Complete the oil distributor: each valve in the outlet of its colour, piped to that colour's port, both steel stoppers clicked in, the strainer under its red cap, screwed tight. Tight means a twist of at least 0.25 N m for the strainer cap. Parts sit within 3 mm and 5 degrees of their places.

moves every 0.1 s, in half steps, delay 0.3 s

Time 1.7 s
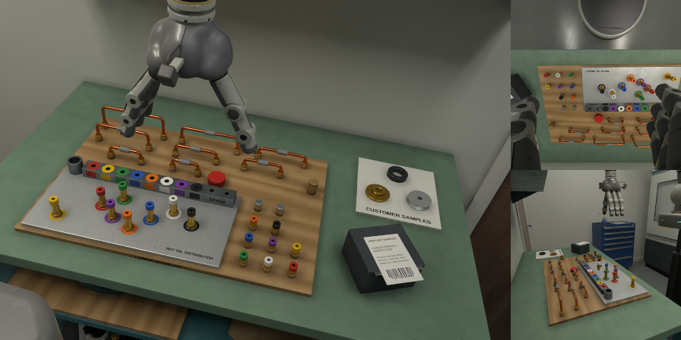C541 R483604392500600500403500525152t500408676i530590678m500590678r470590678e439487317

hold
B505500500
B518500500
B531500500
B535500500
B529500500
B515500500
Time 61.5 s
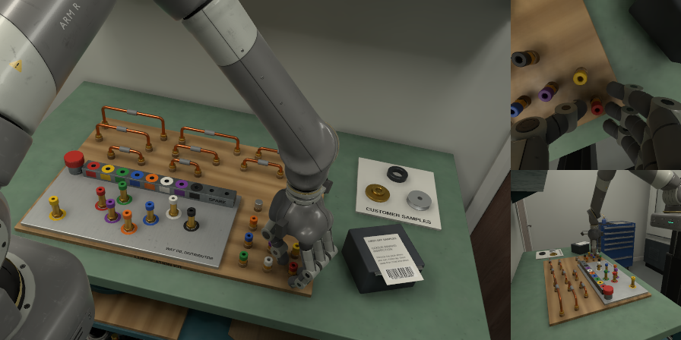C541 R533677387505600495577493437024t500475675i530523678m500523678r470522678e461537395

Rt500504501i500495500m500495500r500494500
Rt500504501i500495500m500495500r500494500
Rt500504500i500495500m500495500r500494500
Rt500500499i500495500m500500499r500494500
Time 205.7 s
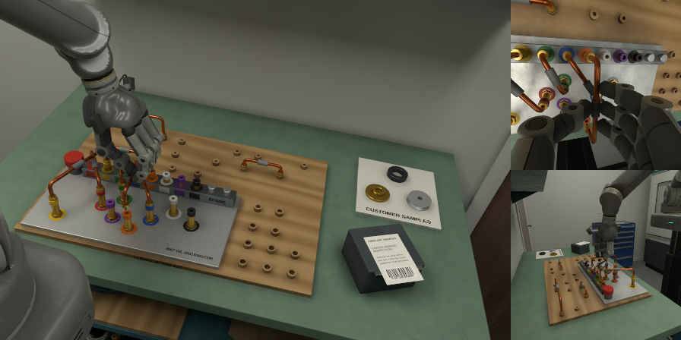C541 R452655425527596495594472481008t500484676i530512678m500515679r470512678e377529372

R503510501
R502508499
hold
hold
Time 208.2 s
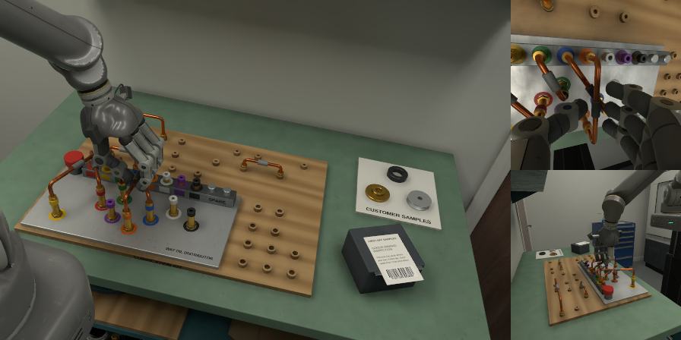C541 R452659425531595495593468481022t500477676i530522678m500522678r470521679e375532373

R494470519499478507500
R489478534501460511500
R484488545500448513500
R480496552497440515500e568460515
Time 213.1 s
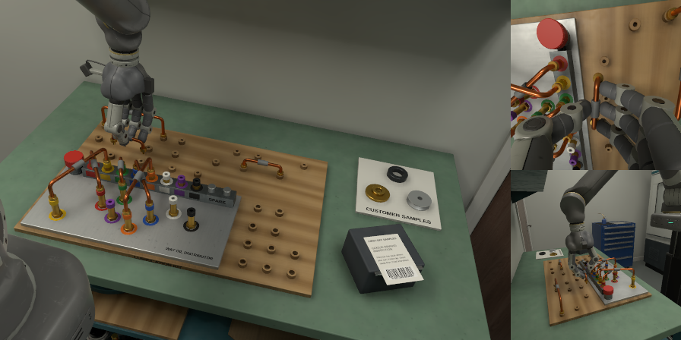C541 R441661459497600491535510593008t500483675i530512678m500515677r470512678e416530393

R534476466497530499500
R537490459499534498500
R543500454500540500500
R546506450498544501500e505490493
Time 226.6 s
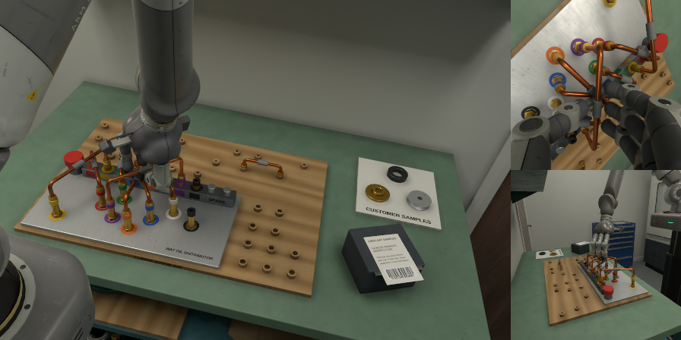C541 R457656425478592532449461577023t500476676i530521678m500523678r470521678e474505357

R500482500
R502472499
R505468502499502498500t500501500
R521472514496508497500i500499500m500499500r500499500
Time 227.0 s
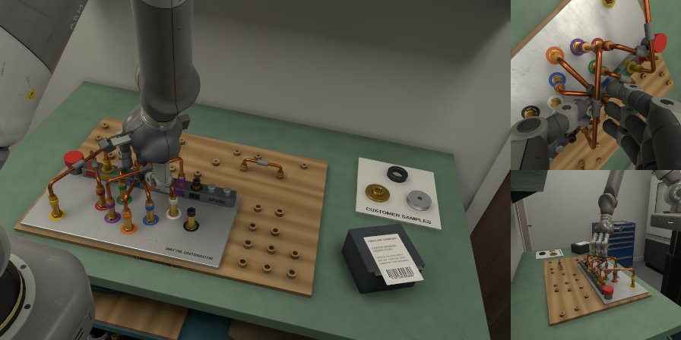C541 R457654425477592532449461577023t500476676i530522678m500522678r470522678e472503356

R537480526491514496500
R556490536487520493500
R571496546486526492500
R580502550484530491500
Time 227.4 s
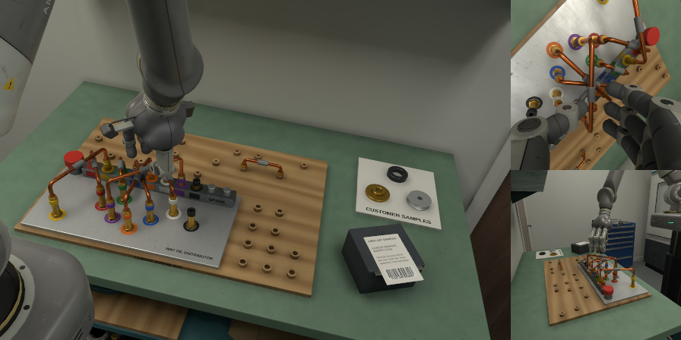C541 R462648428481594530453465581022t500476676i530522678m500522678r470521678e464500356

R583508552482530492500
R583520552480530493500e471548577
R582530551480530493500
R580536550481530494500
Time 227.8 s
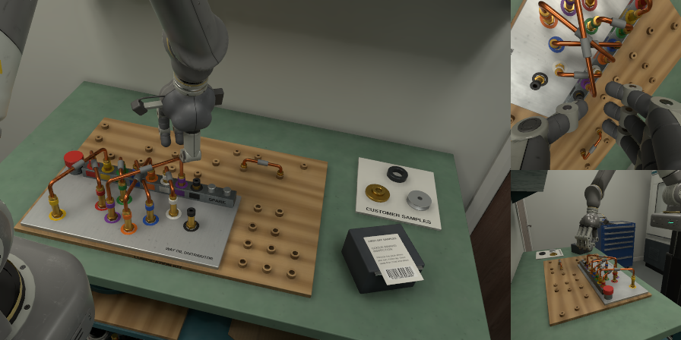C541 R479648438492597521470477593021t500477676i530521678m500521678r470521678e456505368

R580538550482530496500
R581540549482528496500
R579538548482528496500
R573536547485526497500
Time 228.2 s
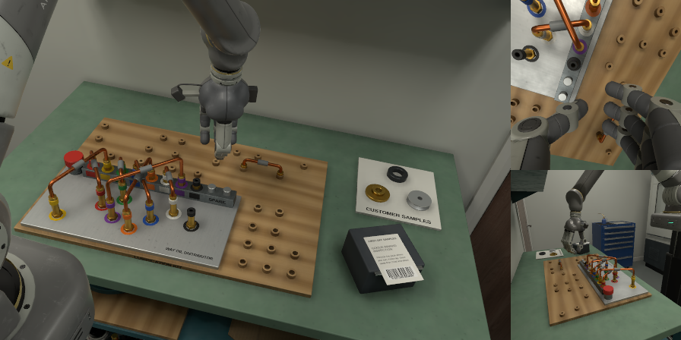C541 R497655449498600507492493599021t500477676i530521678m500521678r470521678e455521385

R566534541488524500500
R554530532491518500500
R540526524493512499500
R521522514496508500500
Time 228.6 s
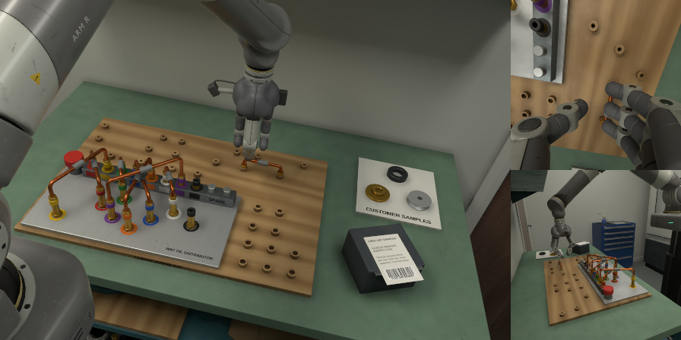C541 R512663458499600495510505599021t500477676i530521678m500521678r470521678e459537395

R510518506
hold
R500502500502500499500
hold
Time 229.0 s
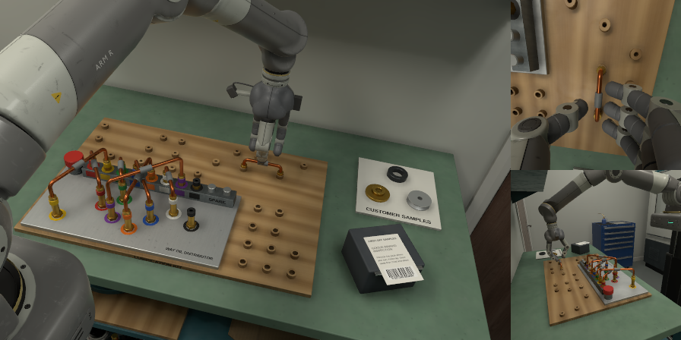C541 R519669462498599489519511598021t500477676i530521678m500521678r470521678e467556400

hold
R498506501
R497514499
R497522499
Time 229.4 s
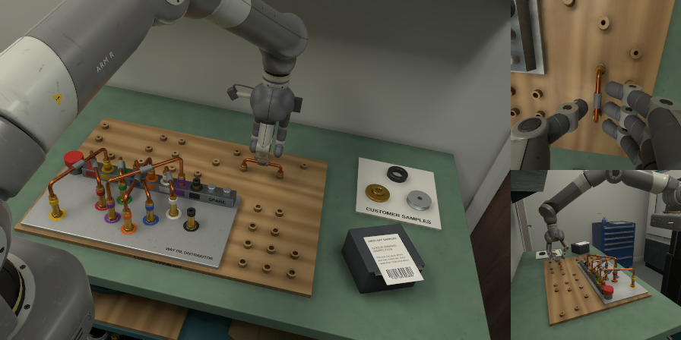C541 R519669462498599490519510598021t500477676i530521678m500521678r470521678e466555400

R497524499
R500520500
R500512500t500505500i500496500m500496500r500496500
R500506500i500495500r500495500
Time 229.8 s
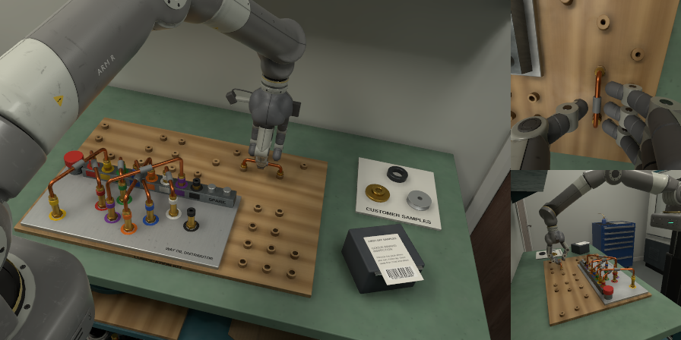C541 R519673462498599490519511598021t500477676i530521678m500521678r470521678e467558401

Rt500505500i500495500m500496500r500495500
Rt500505500i500495500m500496500r500495500
Rt500505500i500495500m500496500r500495500
Rt500505500i500495500m500496500r500495500
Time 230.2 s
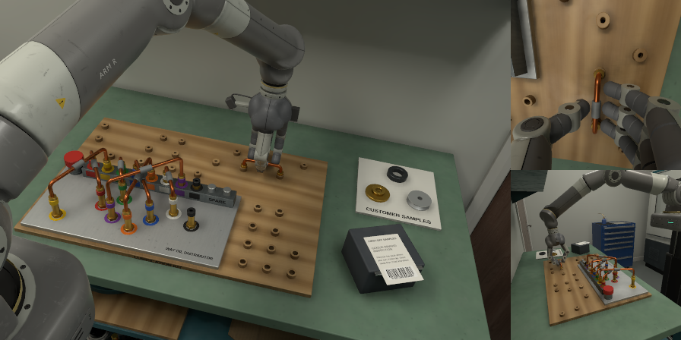C541 R519675462498599490519510598015t500480676i530518678m500518678r470518678e467559401

Rt500500499i500495500m500501500r500495500
Rt500503498i500499499m500499499r500499499
Rt500507496i500497498m500497498r500498498
Rt500512496i500496498m500495499r500497498
Rt500511496m500495499r500495498
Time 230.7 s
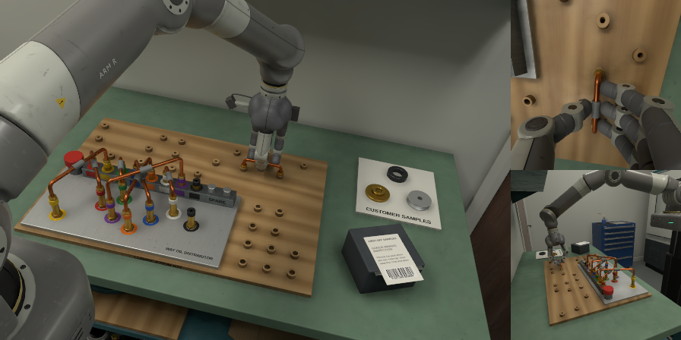C541 R519675463498599490519510598011t500482677i530513679m500516678r470513679e467559401

R500492500
R500484500i500495498m500495498
R499474498500502500500
R497466495500504500500
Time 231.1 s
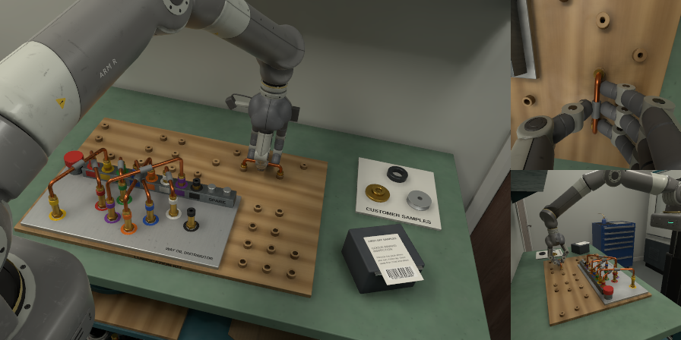C541 R519675462498599490519510598008t500484676i530513678m500516678r470513678e467559401

R488466486500514500500
R475472475500526500500
R462476464500540500500
R454478452498550501500e452444492
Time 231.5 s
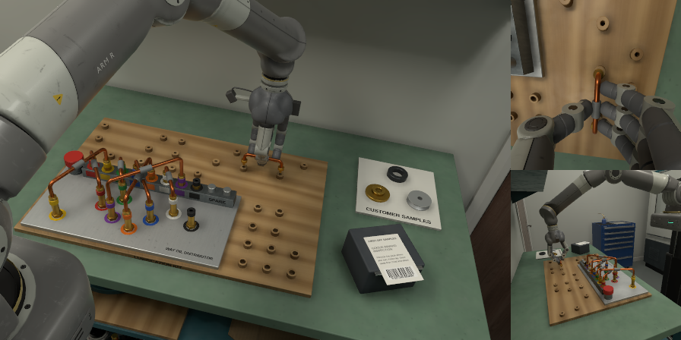C541 R519670462498599490520510597008t500484676i530513678m500516678r470513678e466555400

R447480445498556501500
R444480444498558501500
R446478443498560501500
R445480441498560501500
